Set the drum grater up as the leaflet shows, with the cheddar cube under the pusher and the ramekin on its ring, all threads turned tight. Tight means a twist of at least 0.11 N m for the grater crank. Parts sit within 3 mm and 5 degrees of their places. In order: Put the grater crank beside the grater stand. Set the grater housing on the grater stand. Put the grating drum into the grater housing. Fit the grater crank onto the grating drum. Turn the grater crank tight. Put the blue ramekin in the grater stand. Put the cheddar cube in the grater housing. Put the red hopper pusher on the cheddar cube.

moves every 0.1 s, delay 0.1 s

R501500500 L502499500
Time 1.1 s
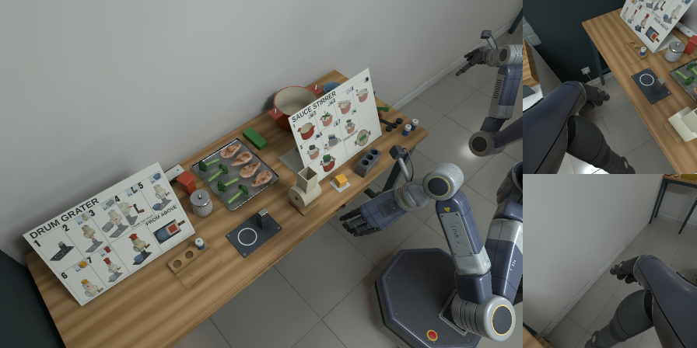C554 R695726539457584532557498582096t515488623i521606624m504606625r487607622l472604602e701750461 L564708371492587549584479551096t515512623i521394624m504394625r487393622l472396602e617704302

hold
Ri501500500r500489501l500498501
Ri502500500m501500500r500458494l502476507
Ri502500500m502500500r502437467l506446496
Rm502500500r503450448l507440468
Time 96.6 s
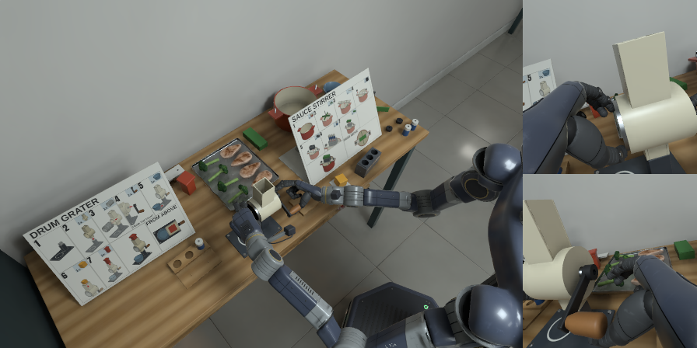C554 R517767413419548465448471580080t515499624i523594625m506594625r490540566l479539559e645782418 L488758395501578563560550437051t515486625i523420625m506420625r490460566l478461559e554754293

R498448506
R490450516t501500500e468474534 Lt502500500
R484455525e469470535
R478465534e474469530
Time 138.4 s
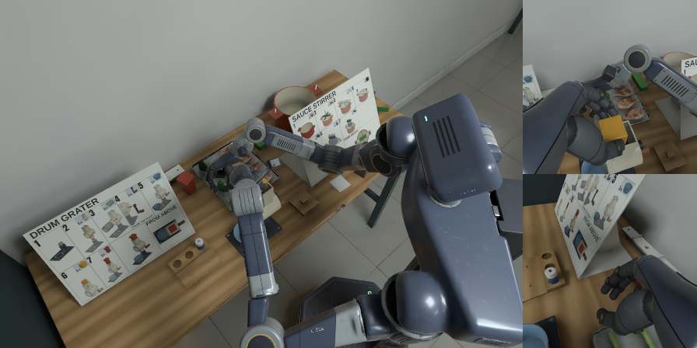C554 R464758424494587451400498509020t515530624i523564626m506564625r490540566l478539559e563750444 L497715400543582536565500424031t515478624i524432625m507431625r490457555l478458551e499708290

R540469519507490509500e521501509 L503503504
R542471513505488507500e518500508 L501501500501500500500
R542473508503487505500
R538478505502488503500 L501499498
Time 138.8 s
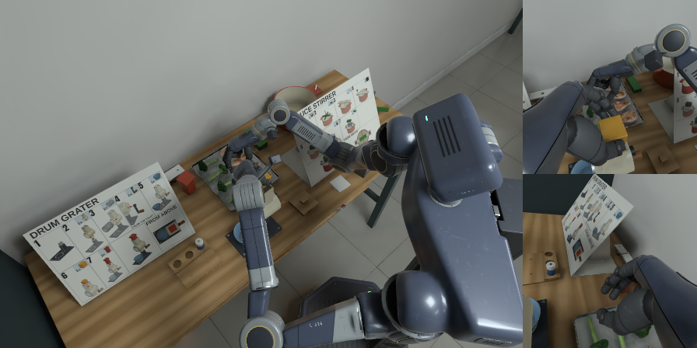C554 R480744434486590460402482495020t515530624i523564626m506564625r490540566l478539559e573751447 L499717404546581537563500422031t515478624i524432625m507431625r490457555l478458551e499710293

R530484503501490501500
R519490501500493500500
R508495499
Lt502490498i499505499m499504499
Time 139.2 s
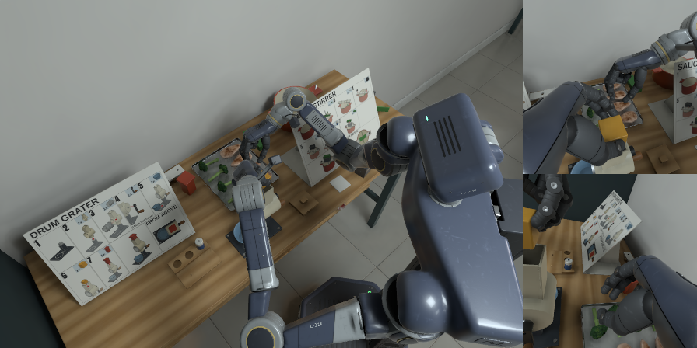C554 R493737436488591460404479481020t515530624i523564626m506564625r490540566l478539559e577751450 L499717404545581537563500422031t515478624i524432625m507431625r490457555l478458551e499710293

hold
hold
hold
hold
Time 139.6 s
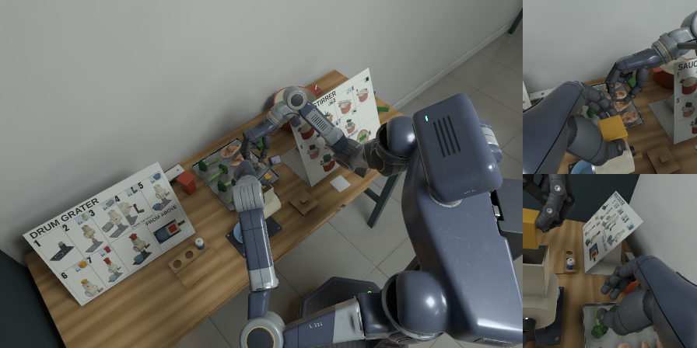C554 R493737436489591459404479480020t515530624i523564626m506564625r490540566l478539559e576751450 L499717404545581537563500422031t516477624i523431625m506431625r490457555l478458551e499710293

R501499498 L501499498
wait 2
R501499498
hold
L501501499
L501506499499500500500
L500511499
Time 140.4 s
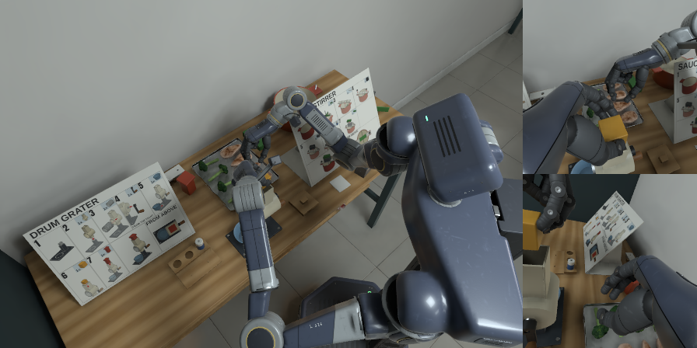C554 R493737435489591459404480480020t515530624i523564626m506564625r490540566l478539559e576751450 L499717404545581537563500422031t516477624i523431625m506431625r490457555l478458551e499710293

L500512499
L501510499
L502509499
L501509499500500500500
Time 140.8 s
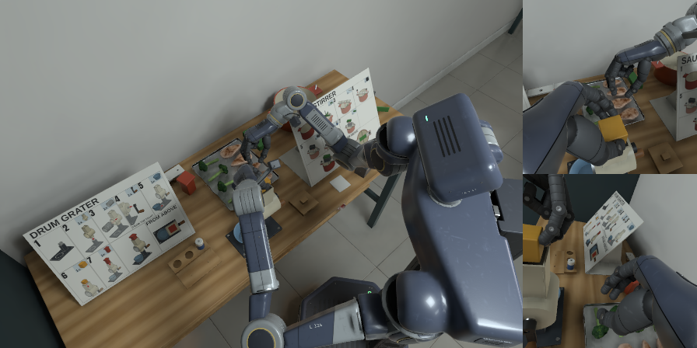C554 R493737435489591459404480480020t515530624i523564626m506564625r490540566l478539559e576751450 L499722404546581537563500422031t516477624i523431625m506431625r490457555l478458551e500713293

hold
L501501498
Lt500490498
hold
Lt500492498i500504499m500503499
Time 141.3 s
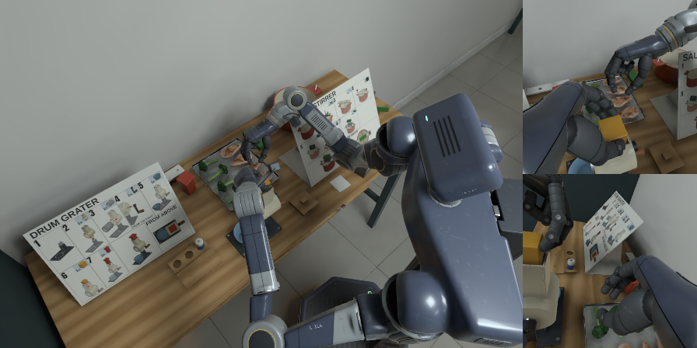C554 R493737435489591459404480480020t515530624i523564626m506564625r490540566l478539559e576751450 L499724404546581537563499422031t516477624i523431625m506431625r490457555l478458551e500714292

Lt500498500i500501500m500501500
Lt501501500i500499500m500499500
Lt501502500i500498500m500498500
Lt501503500i500497500m500497500
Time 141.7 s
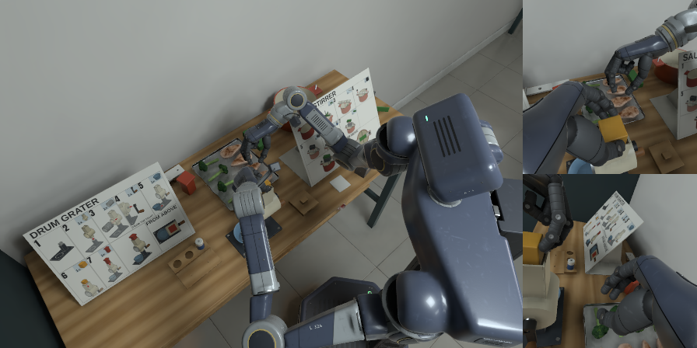C554 R493737435489591459404480480020t515530624i523564626m506564625r490540566l478539559e576751450 L499724404546581537563499422033t515479625i524431625m506430625r490457555l478458551e500714292

Lt500504500i500496500m500496500
Li500495500m500495500r500502504l501501504
Ll500501503
Lr500502507l501502506
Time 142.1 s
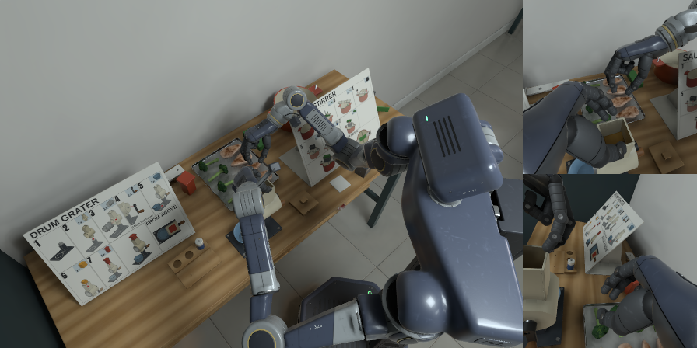C554 R493737435489591459404479480020t515530624i523564626m506564625r490540566l478539559e576751450 L499724404546581537563499422042t516483624i524426625m506426625r490457556l478459552e500714292

Lr500500504l500500503
Lr500500502l500500503
Lr500500502l500500502
R499500499t500496500i500504500m501504500 Lt500499500
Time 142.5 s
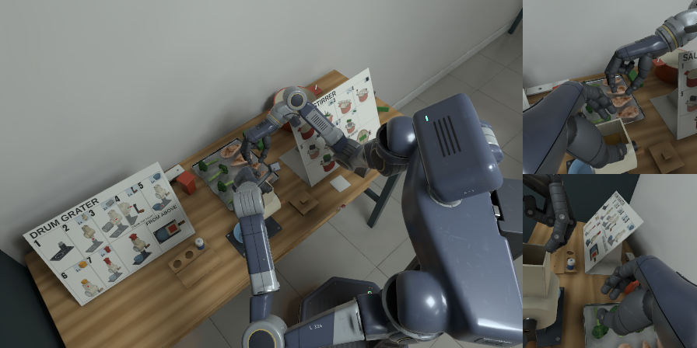C554 R493737435489591459404480480020t515530624i523564626m506564625r490540566l478539559e576751450 L499724404546581537563499422045t515483624i524424625m506424625r490459562l478460557e500714292

R491504501501504500500t500488500i500512500m501512500 Lr500500502
R482508502502509500500t500480500i500520500m500520500 L500498499r500500502l501500501
R475511502503513501500t500479500i500520500m500520500 L498487497
R471514502504515502500 L495475493r500501501l500501501
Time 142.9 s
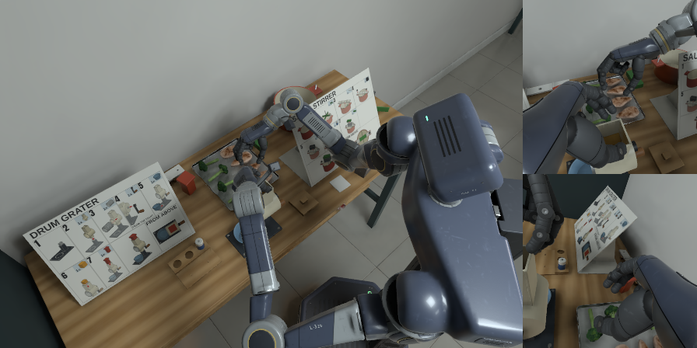C554 R487740437486591462403480489051t515515625i523580626m506580625r490540566l478539559e575751449 L498724404546581536563499422044t515483624i524424625m506424625r490459565l479460559e500714292

R471515502505516504500m500506500 L490473486502498503500e498487489
R472515501506517505500 L485478479505495507500e501493479
R468515501505518504500 L483494473507493511500e508510468
R463516502502518502500 L483510470508493514500e515524463
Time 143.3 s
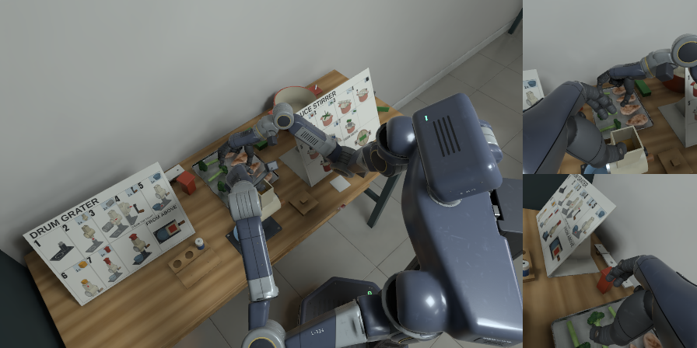C554 R474747439473593473404475511070t515504625i523589626m506589625r490540566l478539559e573754444 L492714398538582543567508426044t515483624i524424625m506424625r490460566l478461560e500710288

R458515506499517499500 L484516468508494515500e521531462
R453514509497517496500 L485516467508495515500e525532464
R451512511496516494500 L487515465507497516500e530532464
R451510511496515492500 L489513463507499517500e535532466
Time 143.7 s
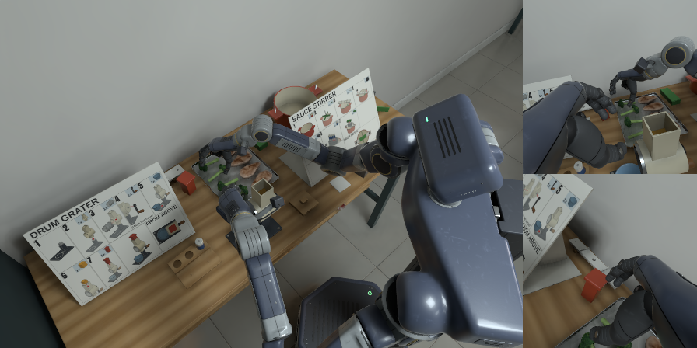C554 R454754442472593478408480535070t515504625i523589626m506589625r490540566l478539559e564751443 L484721384515582555568532434044t515483624i524424625m506424625r490460566l478461560e508721272

R454508511495514491500 L493510462506502517500e538529469
R458507510495512492500 L496508462506505516500e539524473
R467505509496509493500 L499505465505508514500
R477504506497507495500 L501502470504510512500
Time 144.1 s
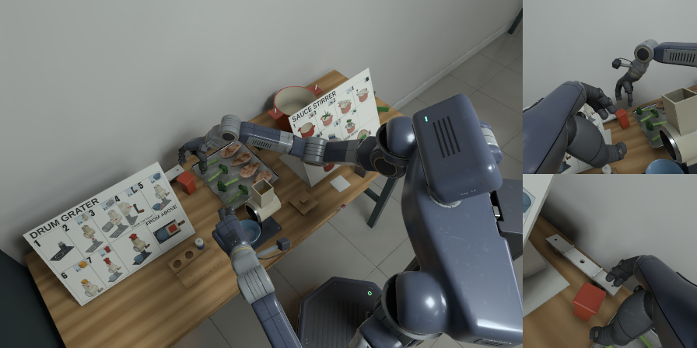C554 R435758446480595475415496552070t515504625i523589626m506589625r490540566l478539559e545738444 L480725368497578563555554436044t515483624i524424625m506424625r490460566l478461560e525734258

R488501504 L502499478503509510500
R497499502500502500500 L503499485502507507500
L503499493501504503500
L502499498500502501500
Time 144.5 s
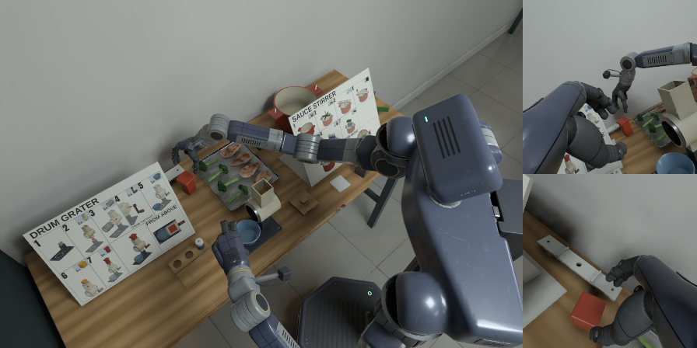C554 R430759448482595474417500556070t515504625i523589626m506589625r490540566l478539559e538732442 L480725359495574567540563433044t515483624i524424625m506424625r490460566l478461560e535740254

hold
hold
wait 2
R502499500 L501500500
R502499501 L501500501
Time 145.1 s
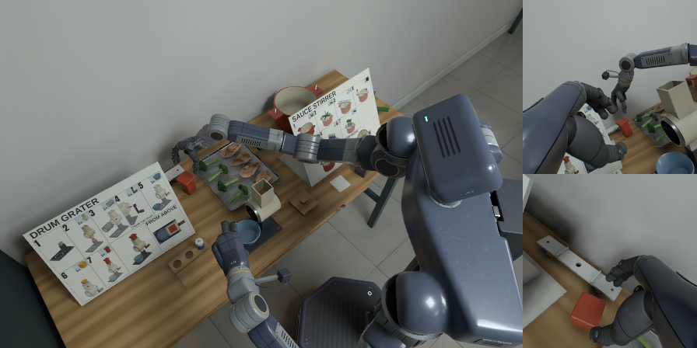C554 R430759448482595475417499556070t515504625i523589626m506589625r490540566l478539559e538732442 L480725359495574567539563433044t515483624i524424625m506424625r490460566l478461560e535740255

hold
hold
hold
R500511496
